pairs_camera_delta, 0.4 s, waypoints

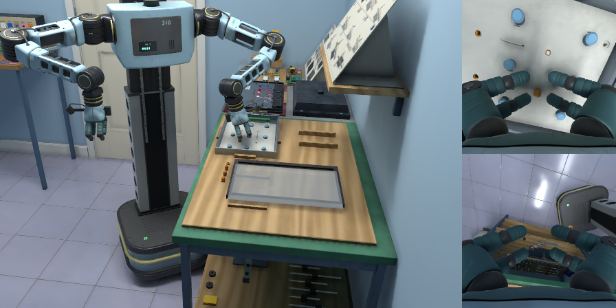R -460 -50 1486, -3 88 47, -13 -47 87, 28, tips 19 -22 109, 19 22 109, -19 23 109, -19 -23 109. L 56 -60 1686, 26 84 49, 12 47 -87, 21, tips 19 18 109, 19 -19 109, -19 -19 109, -19 19 109. Base. Camera 777, 2 -88 -47

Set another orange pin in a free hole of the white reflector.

R: position x=+0 y=+1 z=+0 rotation rx=-0.1 ry=+0.0 rz=+0.0 grip=-1 thumb thumb_x=+0 thumb_y=+0 thumb_z=+0 index index_x=+0 index_y=+0 index_z=+0 middle middle_x=+0 middle_y=+1 middle_z=+1 ring ring_x=+0 ring_y=+0 ring_z=+0 | L: position x=-32 y=+38 z=-135 rotation rx=-1.4 ry=+19.1 rz=+5.0 grip=-1 thumb thumb_x=+0 thumb_y=+0 thumb_z=+0 index index_x=+0 index_y=+0 index_z=+0 middle middle_x=+0 middle_y=+1 middle_z=+0 ring ring_x=+0 ring_y=+0 ring_z=+0 | base forward=+0 left=+0 turn_left=+0.0
